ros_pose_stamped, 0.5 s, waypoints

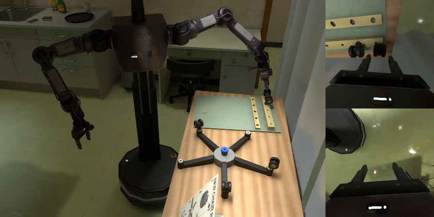R 286 -380 2, 0 0 -100, 86 -50 0, 75. L 50 801 120, 13 28 -95, -91 42 0, 52. Base. Camera 1616 -29 1127, -81 7 -58, 12 99 -4
right_pose: {position: {x: 0.2863, y: -0.3804, z: 0.0022}, orientation: {x: 0.867, y: 0.498, z: -0.002, w: 0.001}}
right_gripper: {position: 0.0749}
left_pose: {position: {x: 0.0502, y: 0.8006, z: 0.1201}, orientation: {x: -0.532, y: 0.832, z: 0.085, w: 0.132}}
left_gripper: {position: 0.0518}
base: {forward: 0.0000, left: 0.0000, turn_left: 0.000}

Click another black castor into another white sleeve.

right_pose: {position: {x: 0.2863, y: -0.3805, z: 0.0022}, orientation: {x: 0.867, y: 0.498, z: -0.001, w: 0.000}}
left_pose: {position: {x: 0.0574, y: 0.8123, z: 0.0700}, orientation: {x: -0.532, y: 0.832, z: 0.085, w: 0.132}}
base: {forward: 0.0001, left: -0.0001, turn_left: 0.000}
